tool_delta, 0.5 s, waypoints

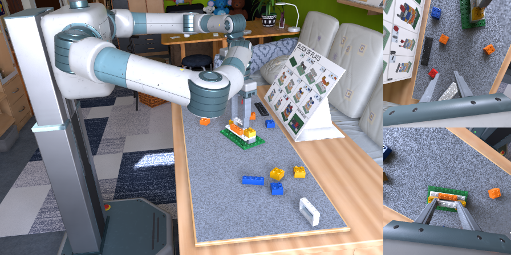R 144 545 1066, 0 100 0, -47 0 88, 63. L 160 505 1343, 0 100 0, -88 0 -47, 43. Base. Camera 630, -3 47 88, 100 6 0

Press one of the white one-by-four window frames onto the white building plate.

R500500506500500500490 L501499501500500501500 B500500500
